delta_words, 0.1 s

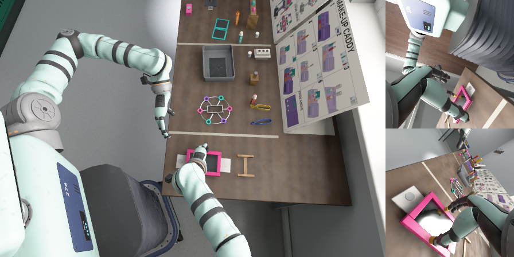R 8 808 199, 21 98 -2, 19 -2 98, 67, tips 11 -1 104, 19 79 105, 5 78 105. L -105 722 304, 30 91 -28, 16 24 96, 81, tips 12 8 104, 17 -87 105, 3 -87 105. Base. Camera 850, -3 93 37, 100 4 0

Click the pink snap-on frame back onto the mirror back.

R right 1 down 14 near 1 tipaway 0 close 3t502502500i501499500m500500500 L right 1 down 1 away 1 tipaway 0i500500500m500500500
